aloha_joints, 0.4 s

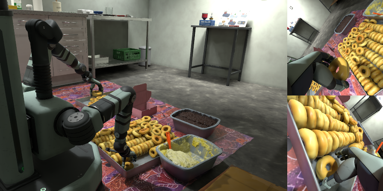R joints 106 -8 14 109 11 40 -1, 453 -89 38, 0 0 -100, 98 21 0, 81, tips 13 -10 103, 18 89 104, 3 90 105, -11 90 102. L joints 163 -2 -18 116 -19 -11 -10, 504 256 378, 1 0 -100, -100 9 -1, 60, tips 12 -3 104, 18 -76 105, 3 -76 105, -11 -71 102. Torso joints 18. Base. Camera -349 -869 834, 72 61 -31, 66 -75 4
[2.842, -0.029, -0.312, 2.023, -0.332, -0.199, -0.173, 0.75, 0.012, -0.003, 0.104, 0.018, -0.076, 0.105, 0.003, -0.076, 0.105, -0.011, -0.071, 0.102, 1.844, -0.134, 0.241, 1.906, 0.192, 0.704, -0.010, 1.00, 0.013, -0.010, 0.103, 0.018, 0.089, 0.104, 0.003, 0.090, 0.105, -0.011, 0.090, 0.102, 0.018, 0.000, 0.000, 0.000]

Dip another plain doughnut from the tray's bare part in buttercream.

[2.842, -0.029, -0.312, 2.023, -0.332, -0.199, -0.173, 0.71, 0.012, -0.004, 0.104, 0.018, -0.074, 0.105, 0.003, -0.075, 0.105, -0.011, -0.070, 0.102, 1.777, -0.140, 0.224, 1.850, 0.180, 0.718, -0.020, 1.00, 0.013, -0.010, 0.103, 0.018, 0.089, 0.104, 0.003, 0.090, 0.105, -0.011, 0.090, 0.102, 0.018, 0.000, 0.000, 0.000]
